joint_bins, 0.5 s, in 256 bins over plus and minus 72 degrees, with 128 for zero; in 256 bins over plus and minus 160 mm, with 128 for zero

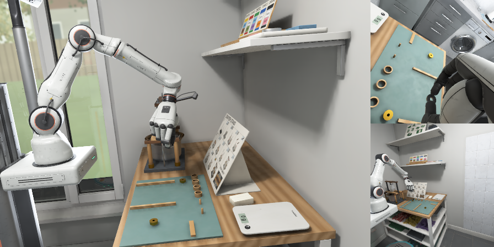R joints -15 25 102 -52 91 103, 549 37 197, -6 12 -99, -27 -96 -10, 6, tips 25 48 155, 25 85 156, 9 64 92, -15 59 82, -31 59 74. Torso joints 586. Base. Camera 589 -1141 554, 3 98 -21, 100 -5 -8

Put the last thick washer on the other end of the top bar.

110 123 119 124 131 107 0 128 128 128 128 128 128 128 128 128 128 128 128 128 128 128 128 128 128 128
